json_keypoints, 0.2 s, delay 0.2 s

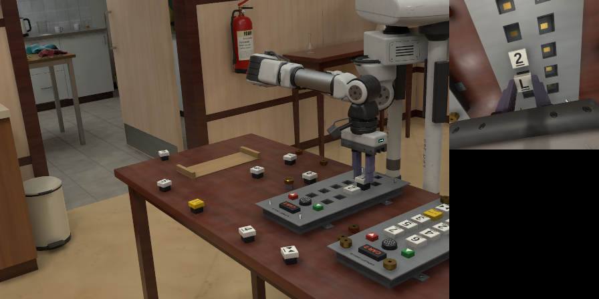R 380 349 67, 0 -1 -100, 49 -87 1, 29. Base. Camera 781 1646 585, -4 -95 -30, -99 7 -8
{"arm": {"points": [379.9, 350.0, 186.8, 368.2, 370.7, 66.6, 392.2, 328.1, 66.9]}, "base": [0.0, 0.0, 0.000]}

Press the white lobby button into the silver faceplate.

{"arm": {"points": [379.8, 349.9, 169.6, 370.4, 366.2, 49.5, 389.6, 332.2, 49.7]}, "base": [-0.1, -0.2, 0.000]}
